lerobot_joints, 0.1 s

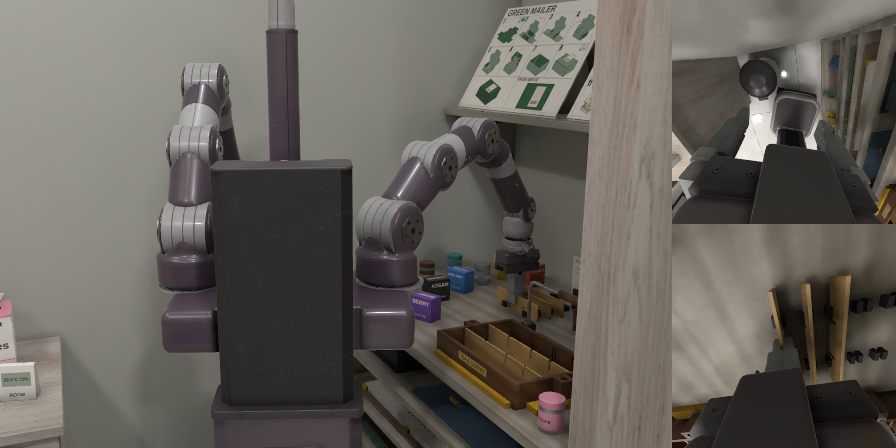R joints 45 50 14 75 0 41 -65, 404 -529 31, 0 0 -100, 34 -94 0, 3. L joints -4 26 5 113 0 36 4, 431 162 133, 0 0 -100, 0 -100 0, 94. Torso joints 722. Base. Camera -1270 -67 605, 97 -2 -22, -2 -100 -1
{"right_j1.pos": 44.7, "right_j2.pos": 49.9, "right_j3.pos": 14.0, "right_j4.pos": 75.1, "right_j5.pos": -0.1, "right_j6.pos": 41.2, "right_j7.pos": -64.6, "right_grip.pos": 3, "left_j1.pos": -4.0, "left_j2.pos": 26.4, "left_j3.pos": 5.0, "left_j4.pos": 112.6, "left_j5.pos": 0.0, "left_j6.pos": 36.0, "left_j7.pos": 3.9, "left_grip.pos": 100, "t1.pos": 722.5, "forward.pos": 0.0, "left.pos": 0.0, "turn_left.pos": 0.0}

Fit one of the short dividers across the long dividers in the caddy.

{"right_j1.pos": 44.7, "right_j2.pos": 49.7, "right_j3.pos": 13.9, "right_j4.pos": 75.1, "right_j5.pos": -0.1, "right_j6.pos": 41.5, "right_j7.pos": -64.6, "right_grip.pos": 0, "left_j1.pos": -4.0, "left_j2.pos": 26.4, "left_j3.pos": 5.0, "left_j4.pos": 112.6, "left_j5.pos": 0.0, "left_j6.pos": 36.0, "left_j7.pos": 4.0, "left_grip.pos": 100, "t1.pos": 722.5, "forward.pos": -0.1, "left.pos": 0.1, "turn_left.pos": 0.0}
